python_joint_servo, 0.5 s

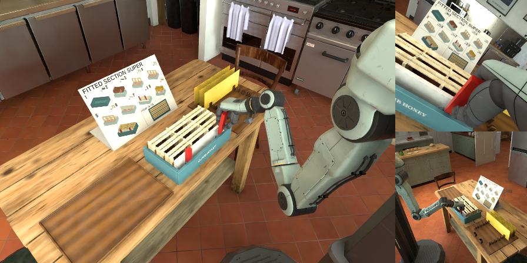R joints 8 3 123 31 -86 -27, 559 65 138, 14 17 -98, 85 48 21, 3, tips 19 40 148, 21 70 150, 8 53 77, -13 50 69. Torso joints 617. Base. Camera -170 447 871, 68 -25 -69, -32 -95 2
arm.servo_j([0.140, 0.044, 2.151, 0.534, -1.498, -0.476])
arm.gripper.move(0.003)
arm.move_thumb(0.019, 0.040, 0.148)
arm.move_index(0.021, 0.070, 0.150)
arm.move_middle(0.008, 0.053, 0.077)
arm.move_ring(-0.013, 0.050, 0.069)
torso.move(0.617)
base.move(0.000, 0.000, 0.000)

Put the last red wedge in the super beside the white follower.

arm.servo_j([0.119, 0.106, 2.115, 0.489, -1.601, -0.404])
arm.gripper.move(0.000)
arm.move_thumb(0.020, 0.049, 0.145)
arm.move_index(0.022, 0.061, 0.147)
arm.move_middle(0.008, 0.054, 0.076)
arm.move_ring(-0.013, 0.052, 0.067)
